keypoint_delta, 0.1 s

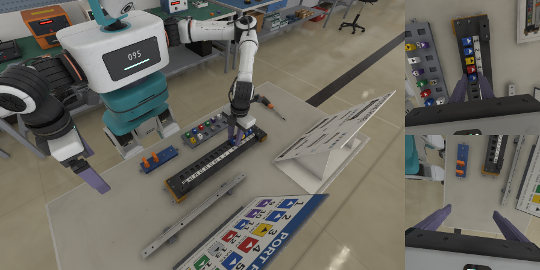R -297 431 247, 0 100 0, 61 0 -79, 128. L 129 623 498, 0 100 -1, 61 -1 -79, 32. Base. Camera 679, -1 76 65, 100 1 0

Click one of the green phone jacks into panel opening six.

L499485501500500500500500500 B500500500
